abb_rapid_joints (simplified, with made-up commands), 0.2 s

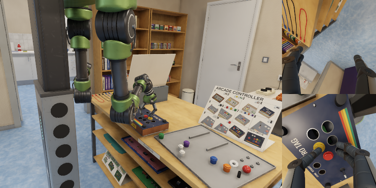R joints -40 7 103 -29 -94 -122, 434 32 889, -12 5 -99, -91 40 13, 37, tips 0 -27 145, 12 27 147, -12 26 147. L joints 69 -9 126 -30 -114 -46, 165 595 941, 16 53 -83, -85 -36 -39, 126, tips 0 75 145, 12 -74 147, -12 -74 147. Torso joints 665. Base. Camera -236 -837 1366, 55 78 -29, 82 -57 4
T_ROB_R: MoveAbsJ [-40.3,6.6,103.3,-28.8,-93.8,-122.2], v10, fine, tool0;
T_ROB_R: g_MoveTo 36.6;
T_ROB_R: Set_thumb [0.0,-27.1,145.2];
T_ROB_R: Set_index [11.5,26.8,146.7];
T_ROB_R: Set_middle [-11.5,26.5,146.9];
T_ROB_L: MoveAbsJ [68.9,-8.8,126.3,-29.9,-113.5,-45.9], v10, fine, tool0;
T_ROB_L: g_MoveTo 126.1;
T_ROB_L: Set_thumb [0.0,75.2,145.4];
T_ROB_L: Set_index [11.5,-74.1,146.5];
T_ROB_L: Set_middle [-11.5,-74.1,146.5];
Set_torso [665.2];
Set_base [0.0,0.0,0.0];

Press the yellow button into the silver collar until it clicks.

T_ROB_R: MoveAbsJ [-40.2,6.4,101.7,-28.5,-92.5,-121.5], v40, fine, tool0;
T_ROB_R: g_MoveTo 37.4;
T_ROB_R: Set_thumb [0.0,-27.7,145.5];
T_ROB_R: Set_index [11.5,26.4,146.7];
T_ROB_R: Set_middle [-11.5,25.8,146.8];
T_ROB_L: MoveAbsJ [68.8,-8.8,126.2,-29.9,-113.6,-45.9], v10, fine, tool0;
Set_base [0.1,0.0,0.0];
